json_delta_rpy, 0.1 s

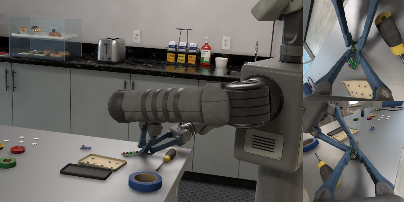R 584 -142 25, 44 83 -33, 88 -47 0, 24. L 597 -106 32, 43 -25 -87, -75 43 -50, 13. Camera -397 1285 615, 56 -80 -22, -81 -58 5

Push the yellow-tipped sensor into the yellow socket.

{"left": {"position": {"x": 4.0, "y": 9.4, "z": 5.1}, "rotation": {"roll": -2.0, "pitch": 2.4, "yaw": 5.8}, "grip": 0.06}}
